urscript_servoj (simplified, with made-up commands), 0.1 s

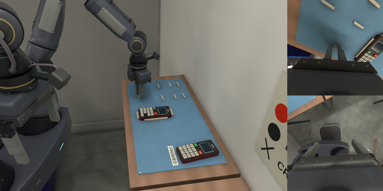R joints -15 -2 21 114 -16 80 41, 285 -119 218, 0 0 -100, 0 -100 0, 110. L joints 8 21 -13 109 -21 45 34, 401 349 22, 0 0 -100, 64 -77 0, 18. Torso joints 523. Base. Camera 559 -406 533, -15 81 -56, 99 17 -3
right: servoj([-0.2699, -0.0296, 0.3630, 1.9885, -0.2740, 1.4005, 0.7085])
right: rq_move(0)
left: servoj([0.1447, 0.3738, -0.2212, 1.9070, -0.3609, 0.7805, 0.5984])
left: rq_move(214)
set_torso([0.523])
set_base([0.000, 0.000, 0.0000])

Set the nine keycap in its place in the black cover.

right: servoj([-0.2700, -0.0304, 0.3632, 1.9896, -0.2737, 1.4001, 0.7088])
left: servoj([0.1505, 0.3886, -0.2238, 1.9113, -0.3624, 0.7587, 0.5980])
